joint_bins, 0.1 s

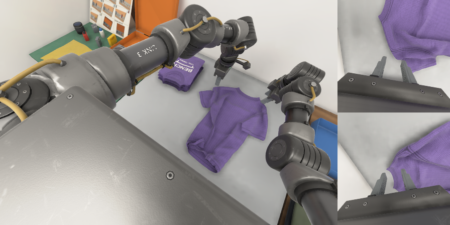R joints 52 -14 -1 47 9 -86 -89, 728 -82 76, 20 17 -96, -98 0 -21, 40. L joints 87 -2 -125 33 -62 23 -136, 700 148 76, 10 0 -100, -99 1 -10, 40. Torso joints 769. Base. Camera 106 40 649, 42 31 -86, 59 -81 0

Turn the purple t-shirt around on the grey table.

126 129 126 132 127 122 127 80 128 131 133 133 125 122 136 80 128 128 128 128
